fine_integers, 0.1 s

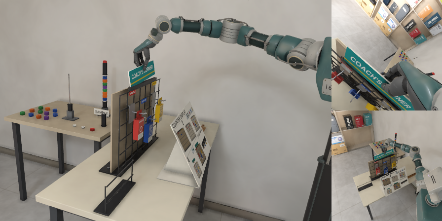R 492 -693 455, -12 0 -99, 73 -67 -9, 0, tips 16 39 124, 22 54 125, 5 53 125, -12 52 121, -27 51 109. Base. Camera 1051 397 623, -52 -80 -29, -85 53 7
49206,-69306,45508,-28235,-12471,1663,0,1578,3910,12434,2168,5445,12519,458,5299,12525,-1202,5160,12091,-2719,5051,10882,0,0,0

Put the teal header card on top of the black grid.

48747,-68763,44800,-28682,-12644,1024,0,1486,5724,11730,1994,4445,12079,477,4743,12243,-1161,5048,12053,-2708,5016,10869,4,-17,0
